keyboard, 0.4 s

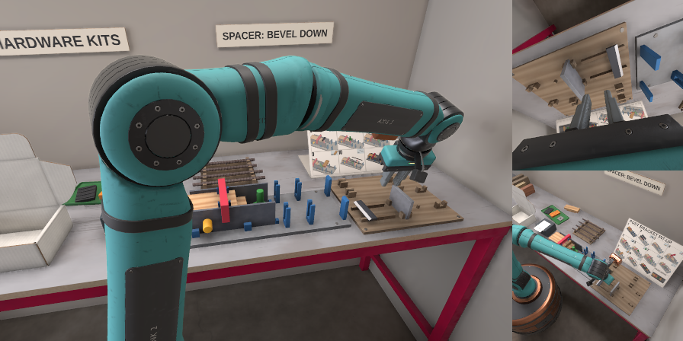R 354 400 646, -2 92 39, -100 0 -5, 25. Camera 510, -1 49 87, 100 2 0

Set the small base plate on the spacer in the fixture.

> d30 f9 q4
